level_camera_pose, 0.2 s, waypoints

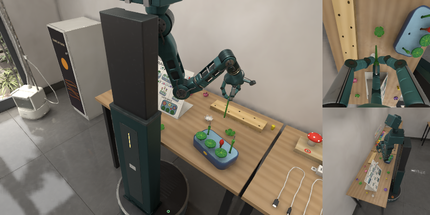R 367 621 913, 0 100 1, -92 1 -40, 9, tips 0 -13 152, 11 7 152, -11 6 152. Base. Camera 845, 1 61 80, 100 -1 0
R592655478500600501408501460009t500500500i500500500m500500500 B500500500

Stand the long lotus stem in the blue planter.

R588655466500600500405500468000t500507497i490494495m510495495
